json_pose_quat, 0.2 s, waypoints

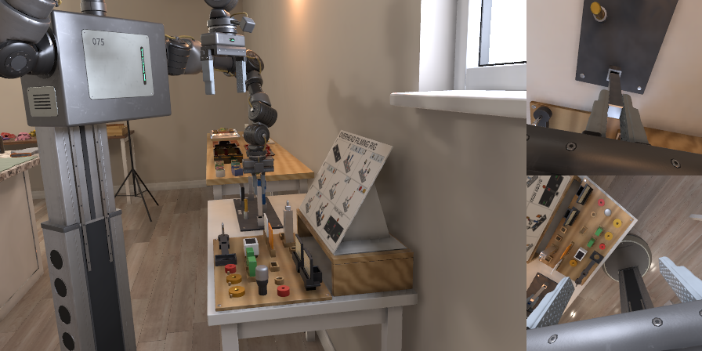R 456 28 508, 0 0 -100, 0 -100 0, 110. L 214 511 129, 0 0 -100, 77 64 0, 15. Base. Camera 1091 -810 512, -53 82 -20, 84 54 -4
{"right": {"position": [0.456, 0.028, 0.508], "rotation": [0.000, 1.000, 0.000, 0.000], "gripper": 0.110}, "left": {"position": [0.214, 0.511, 0.129], "rotation": [0.000, 0.426, 0.905, 0.001], "gripper": 0.015}, "base": [0.000, 0.000, 0.000]}

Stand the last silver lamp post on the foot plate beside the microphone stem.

{"left": {"position": [0.213, 0.512, 0.123], "gripper": 0.000}}
